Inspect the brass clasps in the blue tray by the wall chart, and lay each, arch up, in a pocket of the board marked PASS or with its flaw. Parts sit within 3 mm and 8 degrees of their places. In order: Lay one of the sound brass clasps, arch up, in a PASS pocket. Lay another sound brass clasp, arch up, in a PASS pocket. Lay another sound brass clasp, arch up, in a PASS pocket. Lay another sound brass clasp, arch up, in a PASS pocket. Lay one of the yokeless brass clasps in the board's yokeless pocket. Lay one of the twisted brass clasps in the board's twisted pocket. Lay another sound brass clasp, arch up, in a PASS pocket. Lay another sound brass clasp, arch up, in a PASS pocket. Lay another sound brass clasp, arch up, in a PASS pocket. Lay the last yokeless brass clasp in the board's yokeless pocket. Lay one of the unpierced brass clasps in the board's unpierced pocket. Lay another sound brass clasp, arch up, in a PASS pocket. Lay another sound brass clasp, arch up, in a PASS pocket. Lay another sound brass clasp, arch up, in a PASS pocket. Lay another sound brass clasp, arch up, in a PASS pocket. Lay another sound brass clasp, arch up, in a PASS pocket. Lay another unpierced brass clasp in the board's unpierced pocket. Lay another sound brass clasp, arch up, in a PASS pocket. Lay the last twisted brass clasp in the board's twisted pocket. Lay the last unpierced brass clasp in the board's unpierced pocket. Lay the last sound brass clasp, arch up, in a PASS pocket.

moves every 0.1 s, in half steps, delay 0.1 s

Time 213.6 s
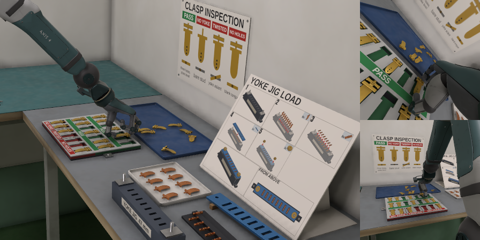C520 R466659637505599491589500546025t516519607i516575607m506543565e377549603

hold
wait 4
R500506500
R500510500500498500500
R500510500
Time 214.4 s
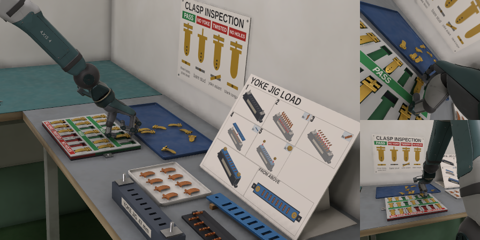C520 R466660637505599491589500546025t516519607i516575607m506543565e377549603

R500506500t500503499m500501500
Rt500501500i500499500
R500502500500500500500t500499500i500501500m500499500
Rt500497501i500503500m500499500
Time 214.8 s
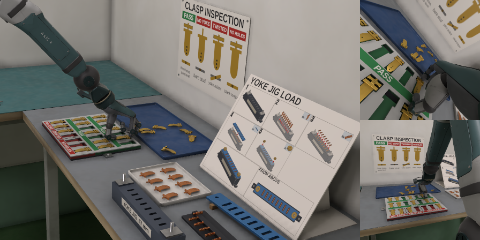C520 R466661637505599490589500546025t516518607i516575607m506543565e378549604

hold
Rt499498500
Rt499499500
Ri499502500
Ri499502501
Ri499502501
hold
